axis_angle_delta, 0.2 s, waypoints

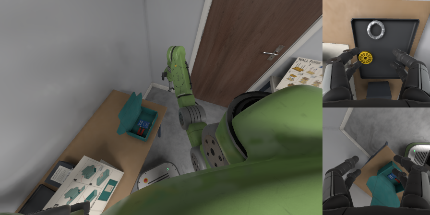R 581 -299 286, 21 0 -98, -98 0 -21, 80, tips 19 -48 147, 18 48 146, -18 48 146, -18 -48 146. L 173 691 87, 1 -1 -100, 72 70 0, 76, tips 18 46 147, 18 -46 147, -18 -45 147, -18 45 147. Base. Camera 96 -26 867, 48 -22 -85, -41 -91 0

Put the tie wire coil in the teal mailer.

right position: 0.0 0.0 0.0; gripper: 8.0; thumb: 0.0 0.1 0.0; index: 0.0 -0.1 0.0; middle: 0.0 0.0 0.0; ring: 0.0 0.0 0.0
left position: -3.1 2.8 -1.0; rotation: 0.95 0.29 0.10 0.5; gripper: 7.6; thumb: 0.0 0.0 0.0; index: 0.0 0.0 0.0; middle: 0.0 -0.1 0.0; ring: 0.0 0.0 0.0
base: 0.0 0.0 0.0
